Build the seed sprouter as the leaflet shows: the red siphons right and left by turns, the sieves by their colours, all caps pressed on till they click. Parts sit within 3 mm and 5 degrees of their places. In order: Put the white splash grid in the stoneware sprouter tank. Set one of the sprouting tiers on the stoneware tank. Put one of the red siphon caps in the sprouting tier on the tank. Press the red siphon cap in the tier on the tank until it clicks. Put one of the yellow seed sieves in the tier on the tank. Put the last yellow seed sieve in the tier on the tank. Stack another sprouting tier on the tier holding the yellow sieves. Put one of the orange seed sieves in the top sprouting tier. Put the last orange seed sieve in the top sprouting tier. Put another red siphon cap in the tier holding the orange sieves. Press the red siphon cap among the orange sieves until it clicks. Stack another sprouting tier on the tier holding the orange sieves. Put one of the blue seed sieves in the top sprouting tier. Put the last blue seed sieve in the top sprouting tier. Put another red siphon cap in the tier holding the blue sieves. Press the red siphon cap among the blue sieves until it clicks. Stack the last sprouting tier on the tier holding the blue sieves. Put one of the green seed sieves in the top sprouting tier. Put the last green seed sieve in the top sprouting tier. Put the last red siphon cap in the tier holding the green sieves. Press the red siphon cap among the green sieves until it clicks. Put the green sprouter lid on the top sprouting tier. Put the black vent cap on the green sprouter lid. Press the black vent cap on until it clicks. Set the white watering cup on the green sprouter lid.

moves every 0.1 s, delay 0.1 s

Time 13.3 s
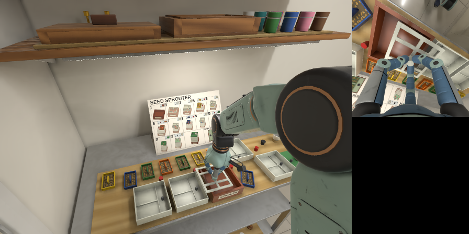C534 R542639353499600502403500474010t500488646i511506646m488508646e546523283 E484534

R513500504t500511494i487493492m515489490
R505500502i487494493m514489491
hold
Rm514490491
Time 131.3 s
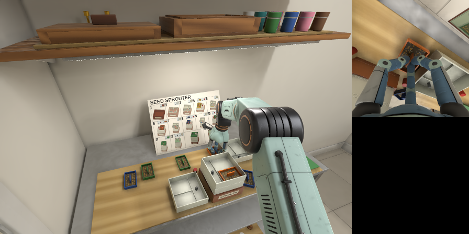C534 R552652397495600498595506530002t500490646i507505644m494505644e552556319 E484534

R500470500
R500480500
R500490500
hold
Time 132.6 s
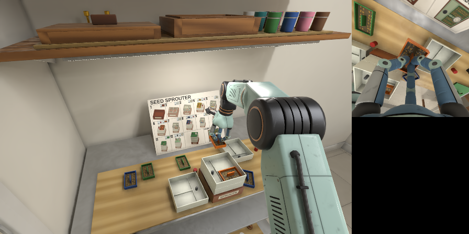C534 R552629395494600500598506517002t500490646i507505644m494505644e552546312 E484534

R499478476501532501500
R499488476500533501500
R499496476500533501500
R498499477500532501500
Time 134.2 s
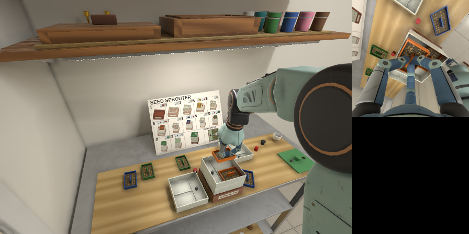C534 R550622364497600509528509405002t500490646i507505644m494505644e548521280 E484534

hold
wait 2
R501507500
R502514500499500500500
R502521500
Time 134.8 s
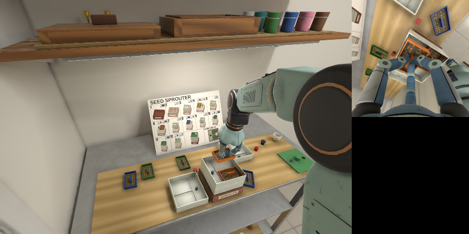C534 R550623364497600509528509405002t500490646i507505644m494505644e549521281 E484534

R501524500
R500520500
R500514500
R501508499
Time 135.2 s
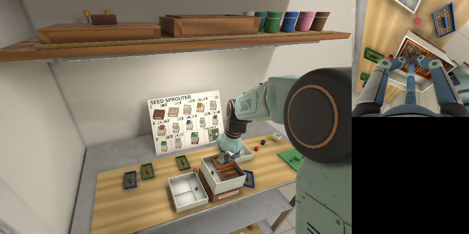C534 R551632364497600508528508404002t500490646i507505644m494505644e549524285 E484534

R501505499
Rt500506497i496496497m505495497
Rt500499499i502500500m497500500
Rt500494501i507503502m492503502
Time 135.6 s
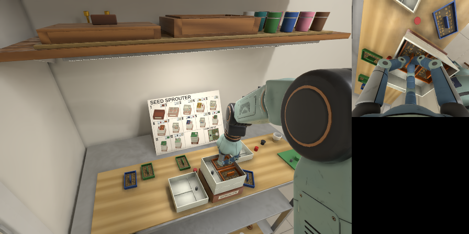C534 R551634364497600508528508404002t500490646i507505644m494505644e549524286 E484534

Rt500494501i508503503m491503502
Rt500495501i507503502m492503502
R500500499t500498500i503501501m497501501
hold
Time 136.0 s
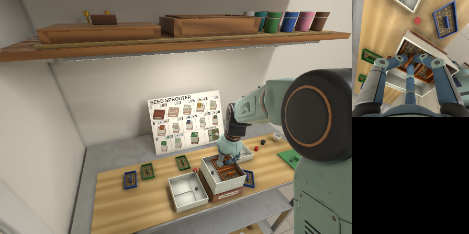C534 R551634364497600508528508404017t500484647i514508647m486508646e549524286 E484534

hold
R501500499
hold
hold
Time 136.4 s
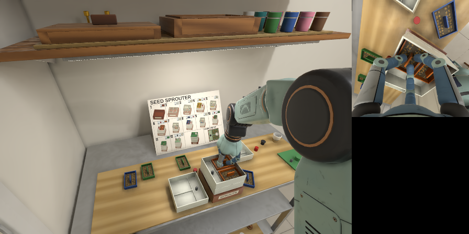C534 R551634363497600508528508404018t500483647i515509647m485508647e549524286 E484534

hold
R500494500
R500487500
R500479500
R502474501500499500500t500494500i505503500m495503500
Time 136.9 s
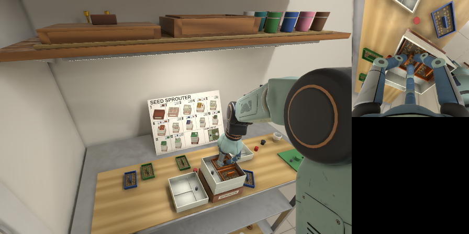C534 R551632363497600508528508404018t500483647i515509647m485508647e549523284 E484534

R512474509500495500500t500493500i506503500m494504500
R524479518500491499500i505503500m495503500
R535492525500487498500
R539504529501485498500
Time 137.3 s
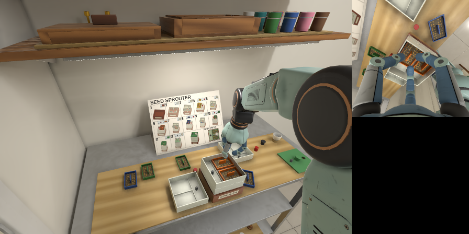C534 R557621367497600508535509407030t500477647i519511647m480511647e550522284 E484534

R541512531501485498500
R541515530501485498500
R540516529501485498500
R540517529502485498500
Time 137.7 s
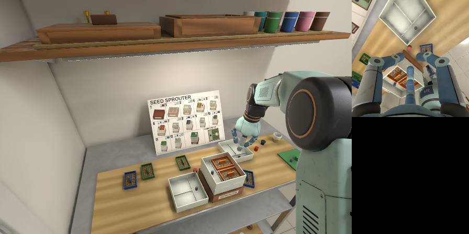C534 R574625380498600508555508417031t500476647i520512647m479512647e557531296 E484534

R540518529502485498500
R540518529501486497500
R540518530501485497500
R540518529501485498500
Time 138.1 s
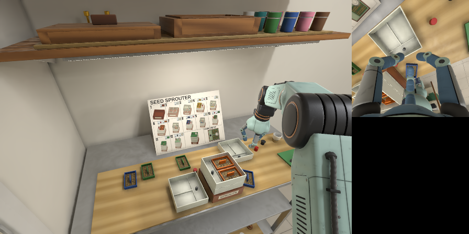C534 R592632393498600509573507432031t500476647i520512647m479512647e567543308 E484534

R537516526501487498500
R531513522502489498500
R522509517501492498500
R512506510501495499500
